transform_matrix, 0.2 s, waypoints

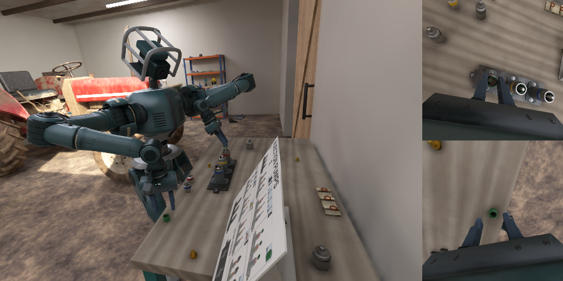R 428 -276 54, 1 0 -100, -57 -82 -1, 45. L 339 148 128, 41 27 -87, 56 -83 0, 21. Base. Camera 961 -543 495, -67 65 -35, 71 69 -9
right matrix: 0.819 -0.573 0.012 0.428 -0.573 -0.819 0.003 -0.276 0.007 -0.009 -1.000 0.054; gripper: 0.045
left matrix: 0.724 0.557 0.406 0.339 0.488 -0.830 0.268 0.148 0.487 0.004 -0.873 0.128; gripper: 0.021
base: 0.000 0.000 0.000

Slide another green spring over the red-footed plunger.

right matrix: 0.819 -0.574 0.013 0.428 -0.574 -0.818 0.011 -0.276 0.005 -0.016 -1.000 0.054
left matrix: 0.724 0.557 0.407 0.340 0.488 -0.831 0.268 0.150 0.487 0.005 -0.873 0.118; gripper: 0.016
